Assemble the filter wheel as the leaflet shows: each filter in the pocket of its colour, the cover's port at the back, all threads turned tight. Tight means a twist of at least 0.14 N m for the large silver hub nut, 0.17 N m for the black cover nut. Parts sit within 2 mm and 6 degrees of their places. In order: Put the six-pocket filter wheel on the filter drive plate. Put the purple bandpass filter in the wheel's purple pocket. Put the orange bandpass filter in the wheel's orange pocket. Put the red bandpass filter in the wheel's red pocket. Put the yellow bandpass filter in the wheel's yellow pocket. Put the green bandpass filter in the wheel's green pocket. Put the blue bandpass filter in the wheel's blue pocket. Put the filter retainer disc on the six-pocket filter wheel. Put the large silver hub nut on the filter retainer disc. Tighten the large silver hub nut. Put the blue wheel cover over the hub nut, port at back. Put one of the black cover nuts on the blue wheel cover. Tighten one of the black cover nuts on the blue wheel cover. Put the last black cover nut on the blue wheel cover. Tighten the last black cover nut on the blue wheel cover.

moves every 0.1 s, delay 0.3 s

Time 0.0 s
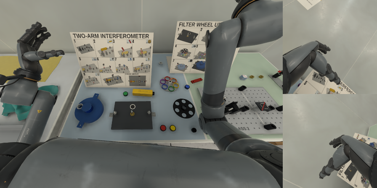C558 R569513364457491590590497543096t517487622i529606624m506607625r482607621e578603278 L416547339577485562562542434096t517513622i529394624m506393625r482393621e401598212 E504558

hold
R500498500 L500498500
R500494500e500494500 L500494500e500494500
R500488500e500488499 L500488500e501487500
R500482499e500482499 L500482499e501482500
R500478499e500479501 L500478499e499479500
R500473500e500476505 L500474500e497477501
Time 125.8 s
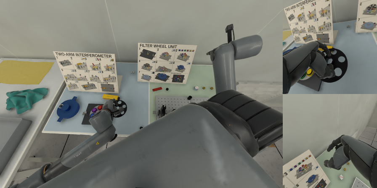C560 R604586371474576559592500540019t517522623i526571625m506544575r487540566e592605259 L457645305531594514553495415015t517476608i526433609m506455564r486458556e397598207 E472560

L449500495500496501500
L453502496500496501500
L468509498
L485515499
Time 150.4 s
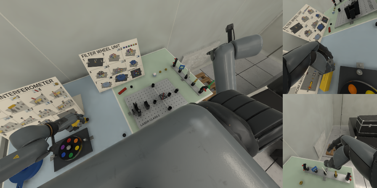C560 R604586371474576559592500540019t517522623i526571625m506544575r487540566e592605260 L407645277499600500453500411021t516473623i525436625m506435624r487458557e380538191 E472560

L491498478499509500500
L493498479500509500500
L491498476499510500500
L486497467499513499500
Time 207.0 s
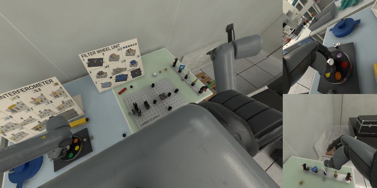C560 R604586371474576559592500540019t517522623i526571625m506544575r487540566e592605259 L396652249500600500547500588028t518476624i525433624m506431624r486458557e375547213 E472560

L499499500501445499500r500501505
L499499500501445499500r500500504e501490488
L500499499500445499500
L500499500500444499500
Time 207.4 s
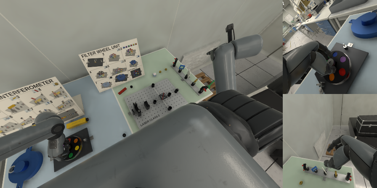C560 R604586371474577559592500540019t517522623i526571625m506544575r487540566e593605259 L395652248499600500476500597034t517479623i526429624m506428624r487460564e376545210 E472560

L500500499501444499500
L500500500501445500500
L500499500501449500500
L500499499501468499500
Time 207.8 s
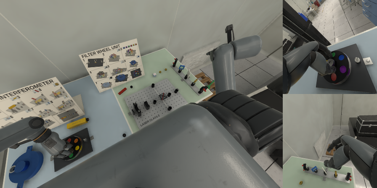C560 R604587371474576559592500540019t517522623i526571625m506544575r487540566e592605259 L396652248500600500411500547034t517479623i526429624m506428624r487460566e377541202 E472560

L499499500501488500500
L499500501500498500500
hold
hold
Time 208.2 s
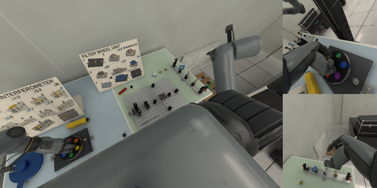C560 R604586371474576559592500540019t517522623i526571625m506544575r487540566e592605260 L396652248500600500400500499034t517479623i526429624m506428624r487460566e379538196 E472560

L500500499500501500500t500497500i500501500m500502500
L500500499500503500500t500495500i500504500m500505500
L500500500500504500500
L500500501500503500500t500496500i500504500m500505500
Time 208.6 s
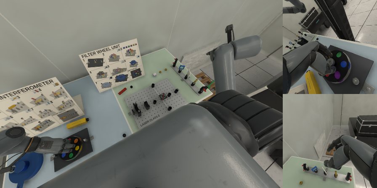C560 R604587371474576559592500540019t517522623i526571625m506544575r487540566e592605259 L396652248500600500400500500033t517478623i526429624m506428624r487460566e379537195 E472560

L500500501500503500500t500496500i500504500m500501500
L499500500500504500500t500497499i500501500m500502499
L499500500500504500500t500491497i500503499m500504498r500499498
L500500500500507500500t501485496i500506498m500508497r500500497
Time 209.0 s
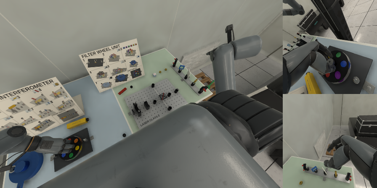C560 R604587371474576559592500540019t517522623i526571625m506544575r487540566e592605259 L396652248500600500400500505025t517474624i525433624m506433625r487460566e378538196 E472560

L500500500500524500500t501484496i499507498m500509497e496505515
L500500500500543500500t501484496i499508498m500510497r500500497
L500500500500552501500t501482495m500511496r500500497
L500499500500553501500t501480494i499509498
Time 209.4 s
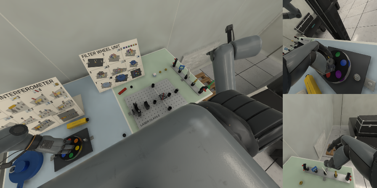C560 R604586371474576559592500540019t517522623i526571625m506544575r487540566e592605259 L395652248500600500403500524021t517472623i525435624m506433624r487460564e378540199 E472560

Re501500500 L500500500499553501500t501478493m500512496r500500497e497509522
L500500500499550501500t500479493
L502500501500531500500t499482494i500506498m500511496r500499497
L502500500500511500500t497484495i500505498m500509496
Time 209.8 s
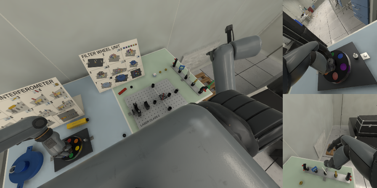C560 R604587371474576559592500540019t517522623i526571625m506544575r487540566e592605259 L395652248500600500448500586018t519471623i525437624m506434624r487460561e376544208 E472560

Lt496487495m500507497r500499498
Lt495488496i500504499r500499499
L502500500500502500500t495485495i500505499m500509497r500499499
L503499500500511500500t496480493i500508498m500511496r500499499
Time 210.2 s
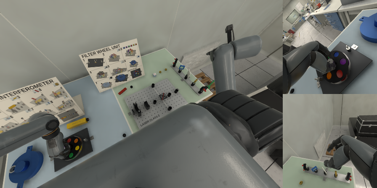C560 R604587371474576559592500540019t517522623i526571625m506544575r487540566e593605259 L395652249500600500474500597018t521470623i525436624m506435624r487459558e376545211 E472560

L503499500500519500500t496479493
L504500500500514500500t495478492i499509497m500513495
hold
hold
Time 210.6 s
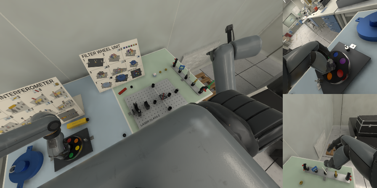C560 R604586371474576559592500540019t517522623i526571625m506544575r487540566e593605259 L395652249500600500488500599017t521470623i525437624m506434624r486458556e376546212 E472560

L505500499500512500500t494479492
L506500499500520500500
L506499499500515500500
hold
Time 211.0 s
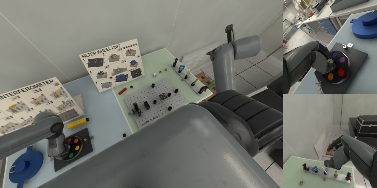C560 R604586371474576559592500540019t517522623i526571625m506544575r487540566e593605259 L395652249499600500499500600017t521469623i525438623m506434624r486458556e376547212 E472560

Lt493479492m500514494
hold
L506500499500502499500
L506500498500511499500t492479492i500508498
